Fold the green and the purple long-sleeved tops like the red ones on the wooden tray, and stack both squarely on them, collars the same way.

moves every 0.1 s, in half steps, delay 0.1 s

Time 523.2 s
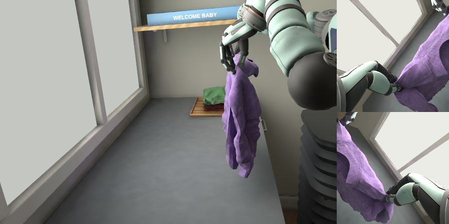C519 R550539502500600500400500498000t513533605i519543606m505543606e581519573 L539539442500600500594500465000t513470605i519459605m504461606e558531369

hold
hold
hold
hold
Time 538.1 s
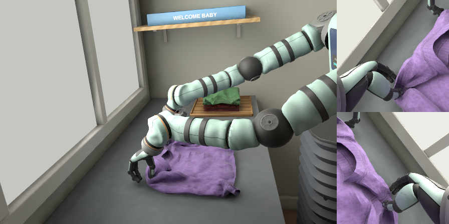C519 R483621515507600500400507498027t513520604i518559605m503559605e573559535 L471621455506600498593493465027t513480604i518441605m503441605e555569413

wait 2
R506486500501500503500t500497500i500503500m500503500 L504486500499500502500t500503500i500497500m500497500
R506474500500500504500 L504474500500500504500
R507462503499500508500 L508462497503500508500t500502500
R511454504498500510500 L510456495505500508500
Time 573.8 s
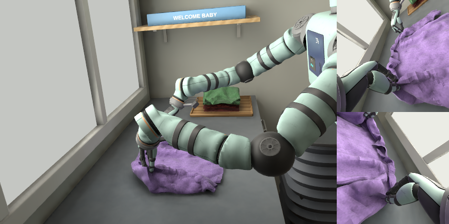C519 R489618529500600500407500462000t512532605i518541605m503541605e576570572 L476609448501600500544500410000t513468605i519458605m502461606e547573390

R493498508 L480504475500486500500
R493498508499504502500 L479508477500486500500
R491498507499504502500 L478510479499486502500
R491498507500504500500 L480510480499488502500
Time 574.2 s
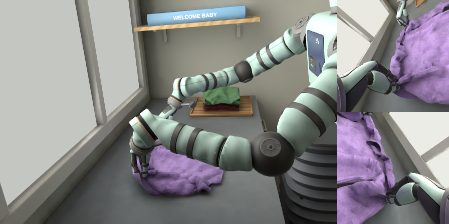C519 R487618531500600500406500465000t512532605i518541605m503541605e575570571 L471611443500600500554500416000t513468605i519458605m502461606e547573391

R491498507502504501500 L482512480500488500500
R493500508502504501500 L483516483500488500500
R493502508500506500500 L486518486499490502500
R495504509 L490518488499492502500
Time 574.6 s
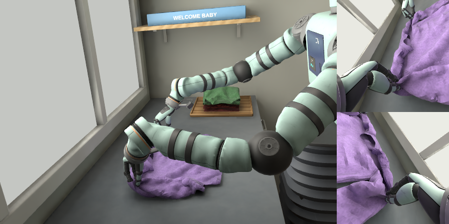C519 R484619533500600500405500467000t512532605i518541605m503541605e574569570 L466614439500600500561500421000t513468605i519458605m502461606e547573392

R495504507500504500500 L492518488500492500500
R498502506 L495514492500494500500
R499500504 L499508497
hold
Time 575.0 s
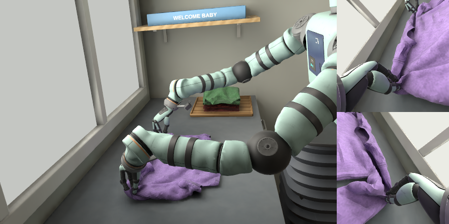C519 R483620534500600500404500470000t512532605i518541605m503541605e573569569 L464619436500600500565500424000t513468605i519458605m502461606e546574393

L503496499
hold
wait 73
R503500503
R502502505
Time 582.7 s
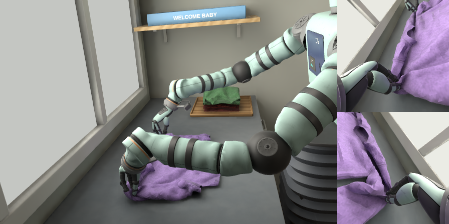C519 R483620534500600500405500470000t512532605i518541605m503541605e573569569 L464620436500600500566500424000t513468605i519458605m502461606e546574393

R500502504
R500502504
R503500503
hold
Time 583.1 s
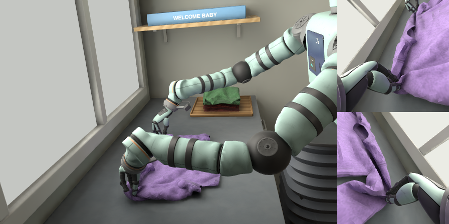C519 R482622535500600500404500470000t512532605i518541605m503541605e573569568 L464620436500600500566500424000t513468605i519458605m502461606e546574393

hold
R502498501
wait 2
Rt502522491i498485493m501496497
Rt501511495i499495497m501502499
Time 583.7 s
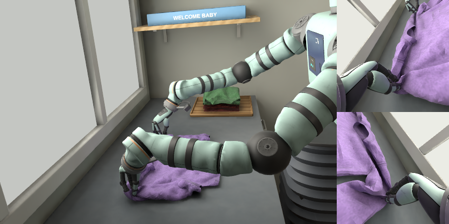C519 R482622535500600500405500470000t512532605i518541605m503541605e573569568 L464620436500600500566500424000t513468605i519458605m502461606e546574393

Rt501496498i500509500m501512500
Rt501489499i500515500m501514500
Rt501487500i500517500m500514501
Ri500512500
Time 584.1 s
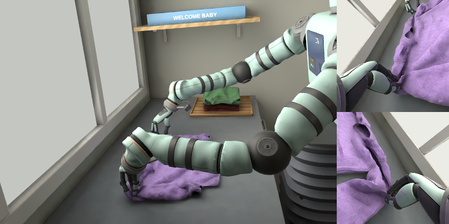C519 R482622535500600500405500470012t513527604i518551605m504553605e573569568 L464620436500600500566500424000t513468605i519458605m502461606e546574393

Rt500496501i500504500m500503501
Rt500499500
Rm500499500
Ri500499500
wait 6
R503488499499500502500t500495500i500505500m500505500
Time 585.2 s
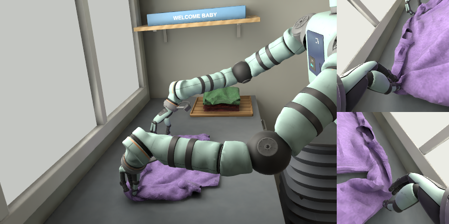C519 R482622535500600500405500470024t513521604i518558605m503558605e573569568 L464620436500600500566500424000t513468605i519458605m502461606e546574393

R503478499499500504500t500489500i500511500m500511500
R504464500498500506500t500488500i500512500m500512500 L502496501
R505454498497502507500
R503458493497502514500
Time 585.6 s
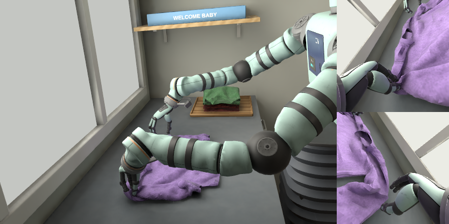C519 R482616535497600499404497471044t513511604i518568605m503568606e574569570 L464620436500600500566500424000t513468605i519458605m502461606e546574393

R502466484496502516500
R503472469495504519500
R503476454493508523500
R500480442493512523500
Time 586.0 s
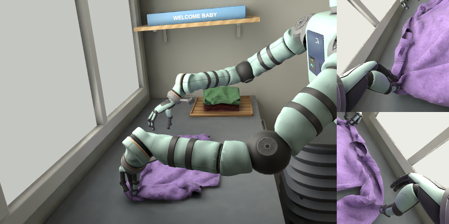C519 R482610530483599496405483474049t513508604i518570605m503570606e577570572 L464620436500600500566500424000t513468605i519458605m502461606e546574393

R499486435494512526500
R499490435494512526500
R497494439494514526500
R495500445496514526500
